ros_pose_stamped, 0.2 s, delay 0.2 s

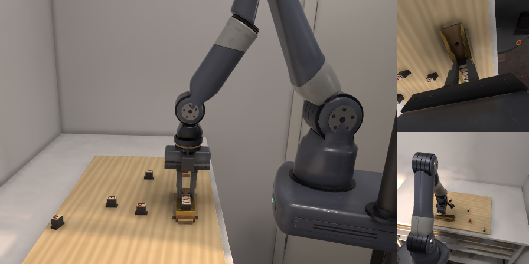R 395 99 864, 1 0 -100, -96 -28 -1, 21. Base. Camera 188 870 1269, 22 -93 -29, -97 -24 4
pose: {position: {x: 0.3952, y: 0.0989, z: 0.8643}, orientation: {x: -0.800, y: 0.599, z: -0.006, w: 0.002}}
gripper: {position: 0.0209}
base: {forward: 0.0000, left: 0.0000, turn_left: 0.000}

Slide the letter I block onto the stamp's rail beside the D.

pose: {position: {x: 0.3948, y: 0.0991, z: 0.8639}, orientation: {x: -0.800, y: 0.600, z: -0.006, w: 0.001}}
gripper: {position: 0.0380}
base: {forward: 0.0000, left: -0.0001, turn_left: 0.000}
